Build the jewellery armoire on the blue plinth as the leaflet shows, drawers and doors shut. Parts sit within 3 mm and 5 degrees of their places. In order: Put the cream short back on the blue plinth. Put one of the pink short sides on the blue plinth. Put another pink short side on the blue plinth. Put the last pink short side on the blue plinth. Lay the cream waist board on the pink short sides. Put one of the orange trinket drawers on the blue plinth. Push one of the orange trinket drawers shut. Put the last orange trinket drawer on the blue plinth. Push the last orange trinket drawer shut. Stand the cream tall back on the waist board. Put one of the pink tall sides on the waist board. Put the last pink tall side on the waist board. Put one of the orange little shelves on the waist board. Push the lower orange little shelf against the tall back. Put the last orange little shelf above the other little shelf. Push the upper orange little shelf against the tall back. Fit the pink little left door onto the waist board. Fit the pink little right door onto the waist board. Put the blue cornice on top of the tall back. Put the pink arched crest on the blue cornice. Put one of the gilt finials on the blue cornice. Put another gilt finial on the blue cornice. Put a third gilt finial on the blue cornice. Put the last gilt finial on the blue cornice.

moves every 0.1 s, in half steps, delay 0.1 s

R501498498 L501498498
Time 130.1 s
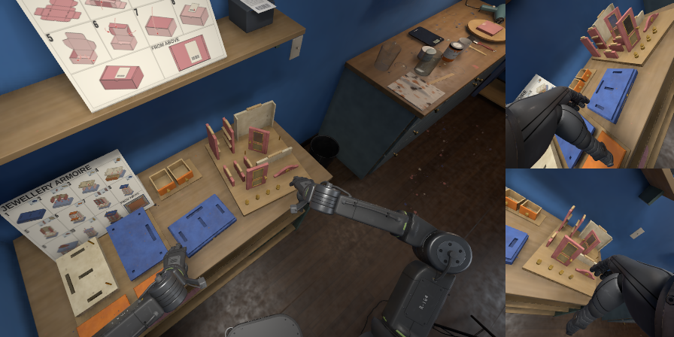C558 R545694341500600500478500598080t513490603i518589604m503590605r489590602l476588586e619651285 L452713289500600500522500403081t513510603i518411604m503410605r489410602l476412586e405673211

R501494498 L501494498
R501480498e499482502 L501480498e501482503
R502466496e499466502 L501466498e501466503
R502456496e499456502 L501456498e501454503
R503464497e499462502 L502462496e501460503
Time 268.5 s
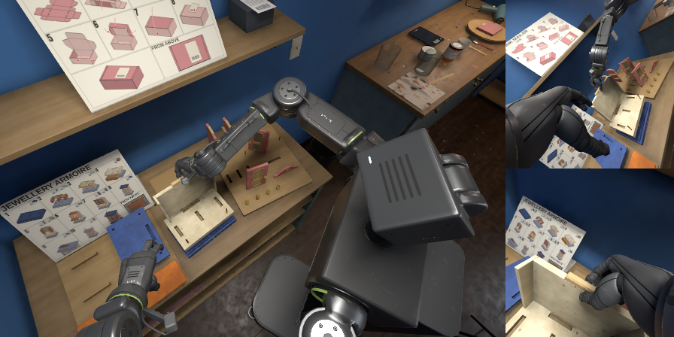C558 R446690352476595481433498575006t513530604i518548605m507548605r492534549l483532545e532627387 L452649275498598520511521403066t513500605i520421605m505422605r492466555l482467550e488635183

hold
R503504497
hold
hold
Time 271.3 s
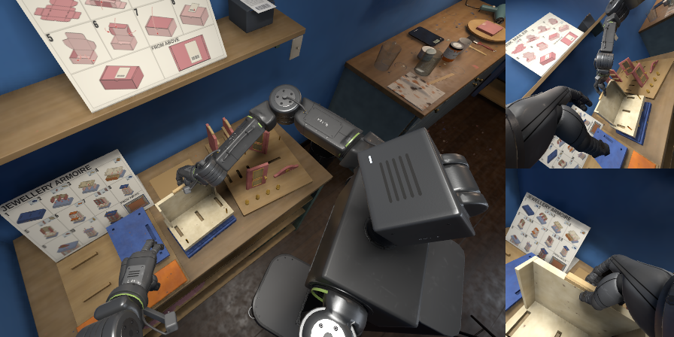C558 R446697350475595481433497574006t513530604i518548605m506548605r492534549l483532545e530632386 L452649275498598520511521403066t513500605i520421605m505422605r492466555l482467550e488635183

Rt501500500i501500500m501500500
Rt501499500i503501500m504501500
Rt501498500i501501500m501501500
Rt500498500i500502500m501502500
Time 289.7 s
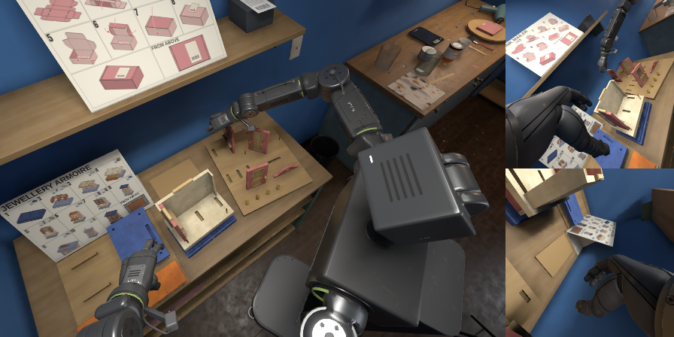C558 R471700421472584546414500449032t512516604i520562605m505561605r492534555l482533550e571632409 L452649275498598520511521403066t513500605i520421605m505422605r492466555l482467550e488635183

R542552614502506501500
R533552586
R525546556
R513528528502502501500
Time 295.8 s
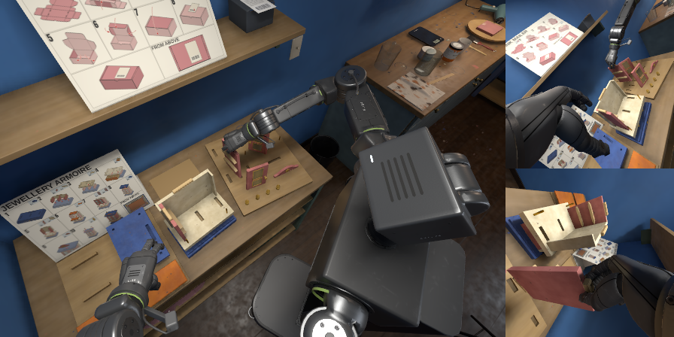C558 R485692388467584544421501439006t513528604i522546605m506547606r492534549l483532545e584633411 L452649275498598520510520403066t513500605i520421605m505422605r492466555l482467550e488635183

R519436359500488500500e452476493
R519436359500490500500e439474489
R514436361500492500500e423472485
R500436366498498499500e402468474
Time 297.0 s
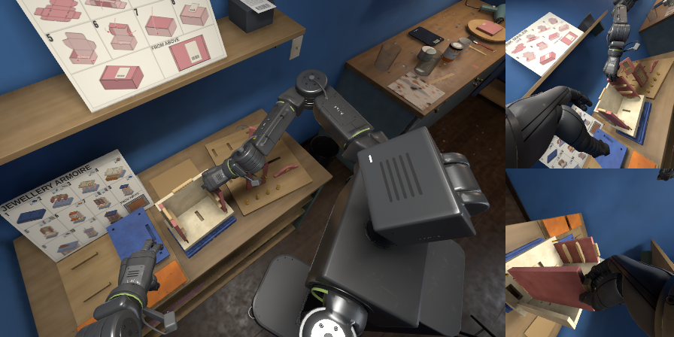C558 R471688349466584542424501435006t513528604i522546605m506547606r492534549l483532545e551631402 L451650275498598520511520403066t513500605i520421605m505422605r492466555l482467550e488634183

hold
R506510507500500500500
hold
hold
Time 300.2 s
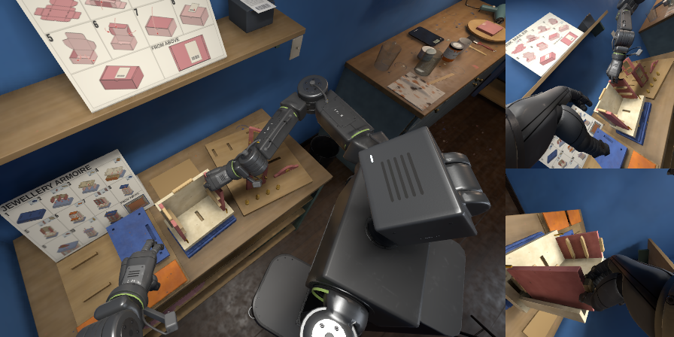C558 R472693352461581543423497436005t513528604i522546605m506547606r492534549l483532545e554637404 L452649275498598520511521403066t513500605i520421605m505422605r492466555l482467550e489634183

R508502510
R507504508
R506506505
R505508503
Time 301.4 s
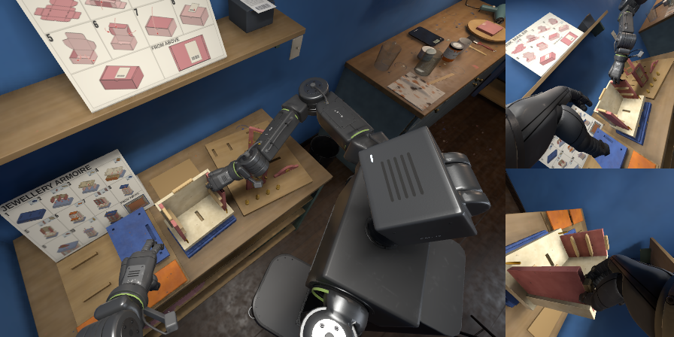C558 R473697354461581543423497436005t513528604i522546605m506547606r492534549l483532545e556640404 L452649275498598520511521403066t513500605i520421605m505422605r492466555l482467550e489634183

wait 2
Lt500501500i500499500
Lt500507499i500491497m500495499r500500503
Lt499518495i499480492m500485496r499494523l501501510
Lt500526488i498474487m499478492r496468540l497486532
R502500501 Lt500523486i498480488m498474487r494435532l493452534
Li499488492r497434512l490429508
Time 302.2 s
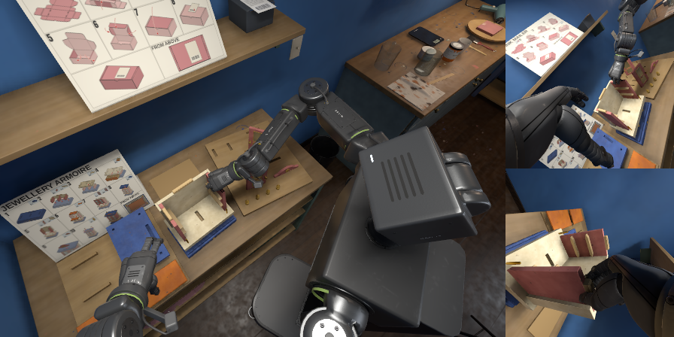C558 R473697354461581543423497436005t513528604i522546605m506547606r492534549l483532545e556640404 L452649275498598520511521403081t512517600i519402598m505408602r490460580l483468564e489634183

Lt500505495m499490493r503458495l494443488
Lt500502497i500497498r504485494l499475485
Li500499499r502491494l501493492
Rt502522492i497490496m499489495 L500512500500498500500t500496503i500506504m500505504r501502503l502501502
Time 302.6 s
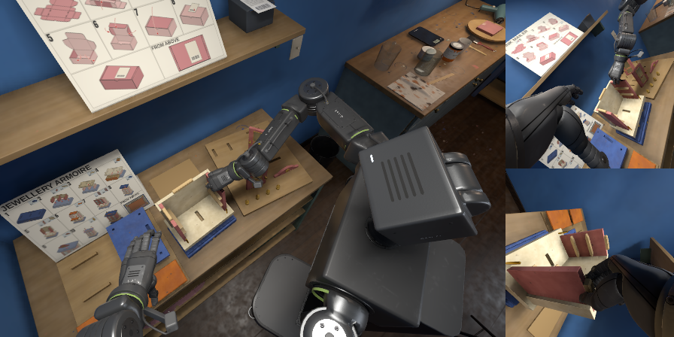C558 R473697354461581543423497436005t513528604i522546605m506547606r492534549l483532545e556640404 L452649275498598520511521403081t512531590i518390590m503390591r489396592l474398574e489634183

Rt500502500i500499500m500499500 L493538501498494499500t500496504i500506504m500505504r500503503l501501502
Rt500499500i500501500m500501500 L483572503496488498500t500496504i500505504m500505504
Rt500499500i500502500m500502500 L474602503495484497500t500497503i500503503m500504504r500503502l501503503
Rt500499499i500502499m500502499 L469626505494480499500i500503503m500504503
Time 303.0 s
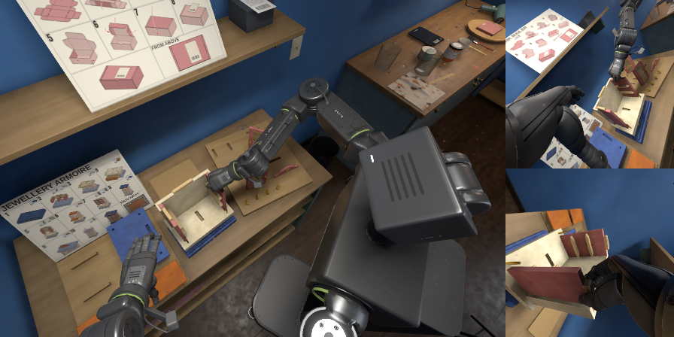C558 R473697354461581543423497436009t512526605i522547605m506548607r492534549l483532545e556640404 L450654275498598520513520403081t512527593i518396594m503394595r490396594l475398574e489635182

Rt500498499i500503499m500502499 L466638506494480499500t500498502r500501501l501502502
Rt501494499i499508500m499508499r500500502l500500501 L464644506494478499500t500498501i500501500m500501500
Rt500490500i500512501m499513500r500499502 L464644506494478499500t500496502i500504502m500502501
R504486502t500493500i499510501r500500505l500501503 L463646505494478499500t500499500i500501500m500500501
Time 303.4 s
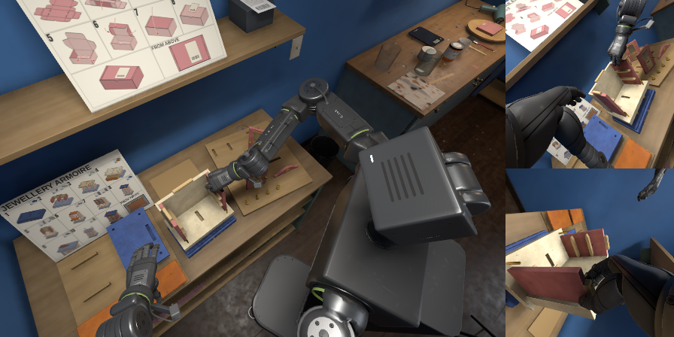C558 R473697354461581543423497436015t512523604i522551604m506551605r492534549l483532545e556640404 L445674276498599516524516404081t513524595i518398596m503398597r490398595l476401577e488639183

R505460503t500497500i499506500m500506500l500500503e503468503 L464646506494478499500t500497502i500501501m500501501
R518432513494502499500l500500502 L463646505494476499500t500501500i500498500m500499500
R540412534482504496500i499501500r500500502l500500502 L463646505494476499500i500499500
R564404556471506491500 L464646507492476498500t500501499
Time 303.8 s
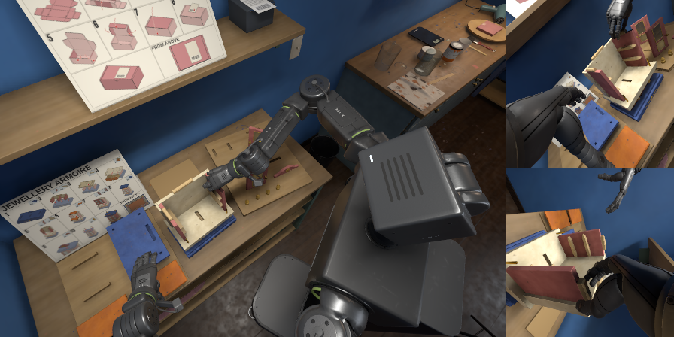C558 R473693354461582543423497436032t512517604i521561605m505562605r492534554l482532548e556637405 L438697277497599513535513407081t513522597i518399597m503399598r490398595l476401577e485646187

R582400571464508488500 L464644507492478498500e473560549
R589400579460508486500 L465644508492478498500e472560555
R591400579458508487500 L462646507493478501500
R589400579458508487500 L462646507493478501500
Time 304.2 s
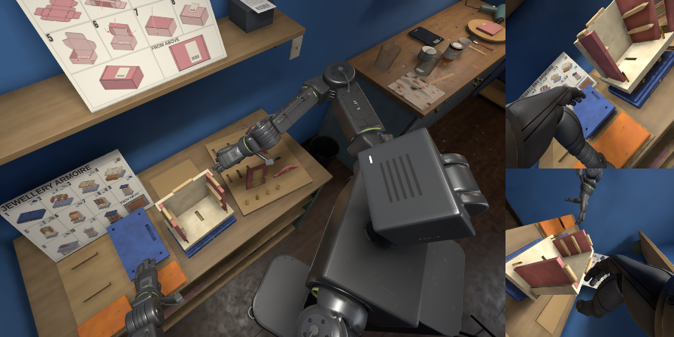C558 R484678364467590530421491440032t512517604i520562605m505562605r492534555l482533550e575628410 L432720278498600509546509412081t513522596i518399597m503398598r490398595l476401577e481655194

R589400579458510487500 L463642505494478499500
R588400576458508487500 L467632505494480499500
R587404573458508487500 L474612503496484500500
R581410568461506489500 L484584501
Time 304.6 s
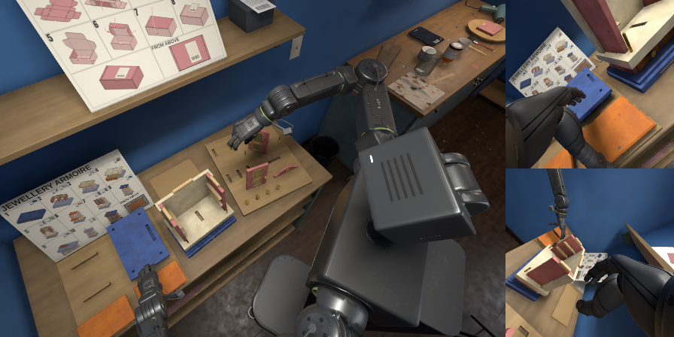C558 R498664375475596511417484447032t512517604i520562605m505562605r492534555l482533550e597627410 L426742278498600505556505417081t513522596i518399597m503398598r490398595l476401577e479665203

R572422559467504489500 L491550500497494501500
R555442543476502491500 L496522500499496502500
R535464525485502495500
hold
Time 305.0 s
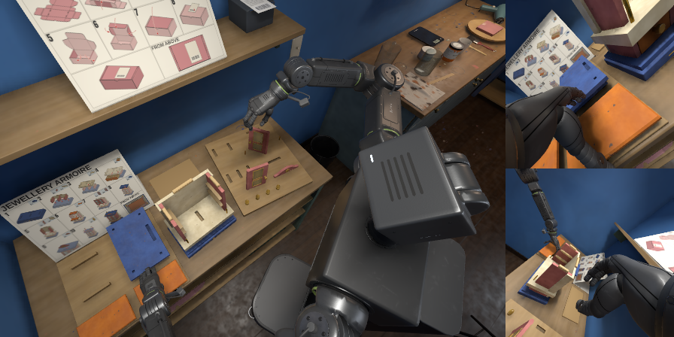C558 R509651384480598493414479453032t512517604i520562605m505562605r492534555l482533550e609629408 L424753279498600503560504420081t513522596i518399597m503398598r490398595l476401577e478671209

hold
hold
hold
hold
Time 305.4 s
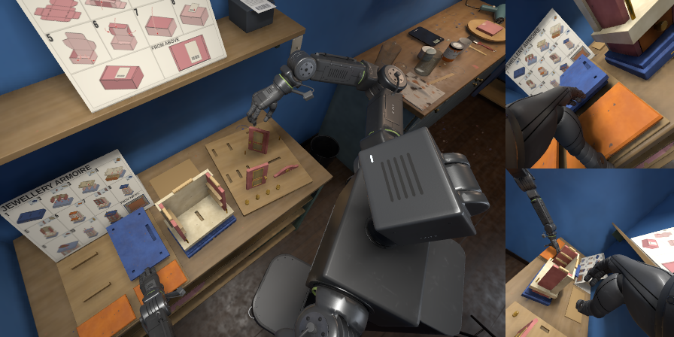C558 R511649386481598490414479454032t512517604i520562605m505562605r492534555l482533550e610630408 L424753279497600503560504420081t513522596i518399597m503398598r490398595l476401577e479671209

hold
hold
R501500498
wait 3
L502514501
L502530501
L503542499
L501542498
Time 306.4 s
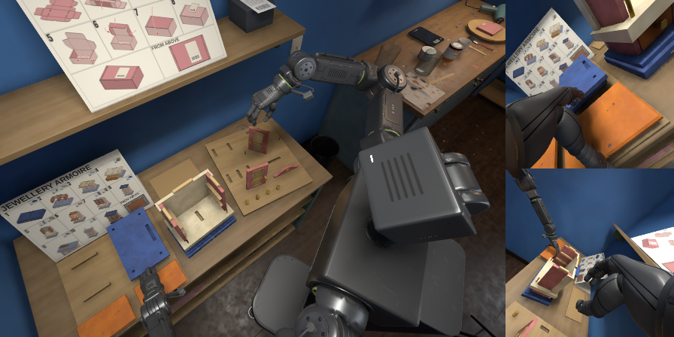C558 R511649386481598490414479454032t512517604i520562605m505562605r492534555l482533550e610630408 L424755279497600503560504420081t513522596i518399597m503398598r490398595l476401577e479672210

L501530498
hold
hold
hold
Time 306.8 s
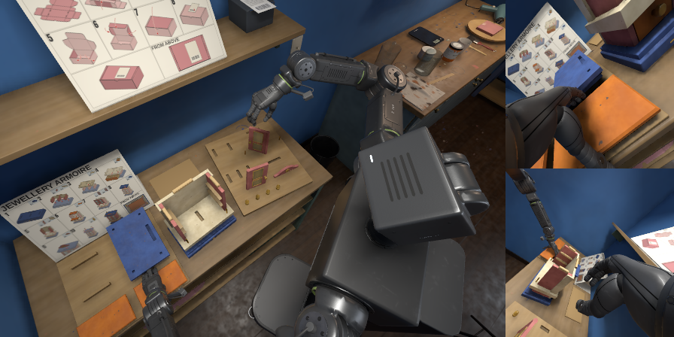C558 R511649386481598490414479454032t512517604i520562605m505562605r492534555l482533550e610630408 L423760279497600503560504420081t513522596i518399597m503398598r490398595l476401577e479675213

hold
Lt500498502i500504502m500504502r500503502l500503502
Lt500495503i500506503m500506503r500505503l500504504
Li500505503m500506503r500505503l500504504
Lt500497502i500503502m500505503r500505503l500504504
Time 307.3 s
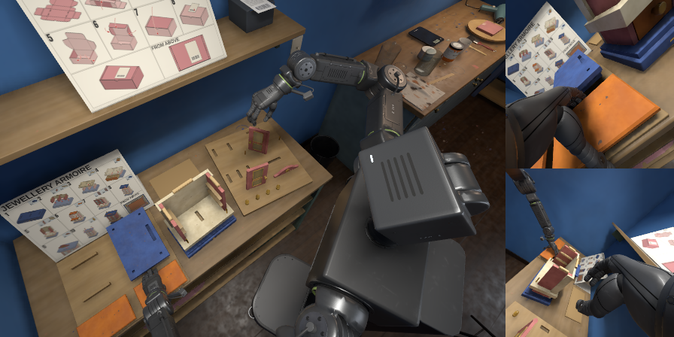C558 R511649386481598490414479454032t512517604i520562605m505562605r492534555l482533550e610630408 L423761279497600503560504420081t512521598i518402599m503401600r490400597l476404579e479675213

Lt500498501i500503502m500504503r500505503l500504503
Li500504503m500504503r500504503l500505504
Lt500498501i500504503m500505503r500505503l500507504
Lt500497502i500506503m500506502r500505502
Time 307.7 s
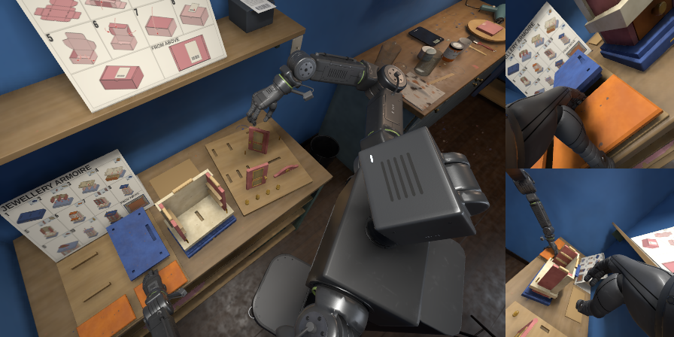C558 R511649386481598490414479454032t512517604i520562605m505562605r492534555l482533550e610630408 L423761279497600503560504420081t513517600i518405601m503407604r490406600l476409583e479675213

Li500502501m500506501r500506501
Lt500499500i500503501m500501500r500506500
Lt500494502i500505502r500501500l500501501
Lt499488503i500508503m500502500r500502501
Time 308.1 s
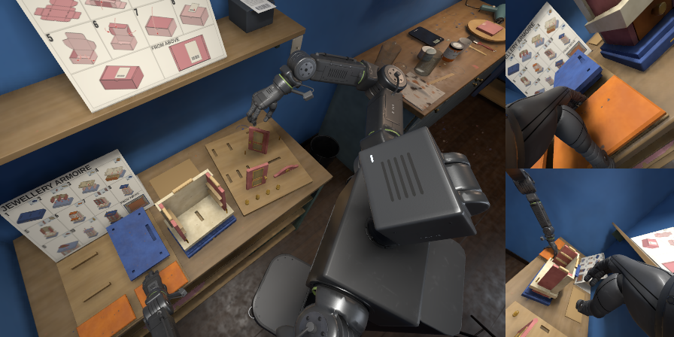C558 R511649386481598490414479454032t512517604i520562605m505562605r492534555l482533550e610630408 L423760279497600503560504420081t513517600i518408603m503411605r490411602l476415587e479675213

Lt499486504i500509503m500504501r500503501
L503500499i500510503m500505501
Li500511504
Lt498490503
hold
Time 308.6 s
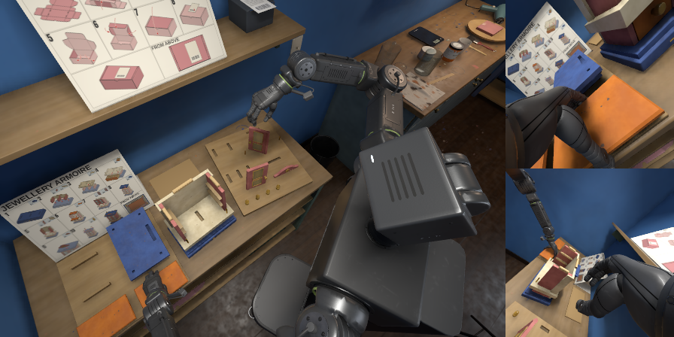C558 R511649386481598490414479454032t512517604i520562605m505562605r492534555l482533550e610630408 L424760279497600503560504420081t513514601i518407603m503410605r490410601l476415588e479675213

hold
hold
L503480499
L503456497
L503422497
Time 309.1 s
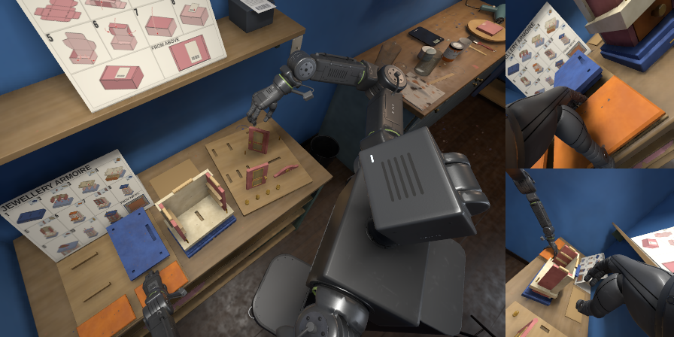C558 R511649386481598490414479454032t512517604i520562605m505562605r492534555l482533550e610630408 L424759279498600503560504420081t513516601i518408603m503410605r489410601l476415588e479675213

L509394500i500508503e497448450
L530378503
L554376507
L585392511500498500500
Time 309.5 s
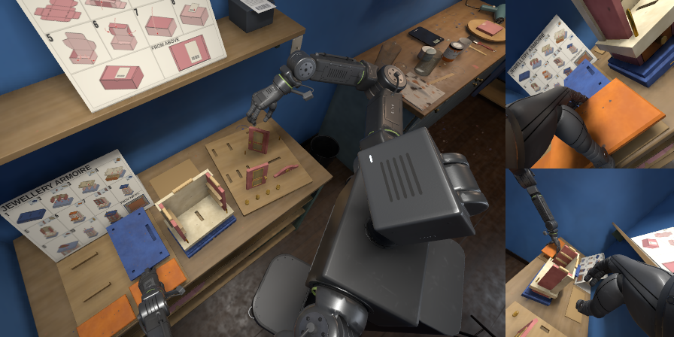C558 R511649386481598490414479454032t512517604i520562605m505562605r492534555l482533550e610630408 L426744279497600503560504420081t513515601i518408603m503410605r489410601l476415588e479668206

L610412515t497489502i499509503r501505501
L629432522500496500500
L636444530
L634450544503496499500
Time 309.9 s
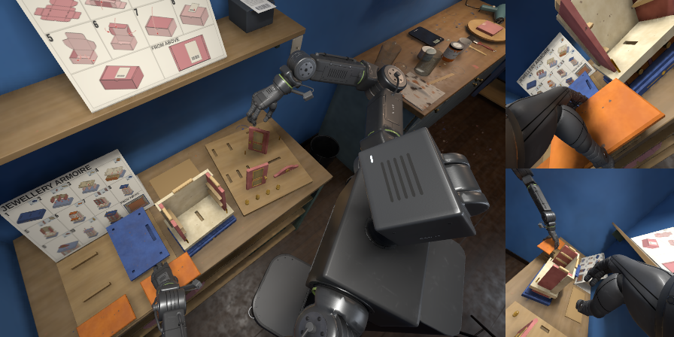C558 R511649386481598490414479454032t512517604i520562605m505562605r492534555l482533550e610630408 L442731282497600503561504421081t513514602i518408603m503409605r490410601l476415588e482663196

L627452563503496499500
L614454583
L599454601500496500500e476552571
L585456612500496500500
